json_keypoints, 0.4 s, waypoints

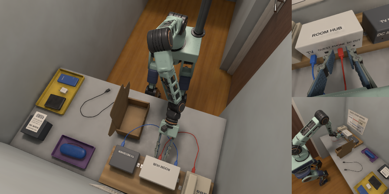R 695 75 92, 82 -8 -57, -9 -100 0, 36. Base. Camera 888 78 1173, -42 -14 -90, -26 97 -3
{"arm": {"points": [596.1, 84.6, 160.3, 697.3, 103.0, 92.4, 692.0, 47.3, 92.5]}, "base": [0.0, 0.0, 0.000]}

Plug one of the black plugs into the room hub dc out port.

{"arm": {"points": [585.4, -7.1, 286.5, 672.1, 28.5, 206.4, 682.9, -25.9, 213.5]}, "base": [0.2, 0.0, 0.000]}
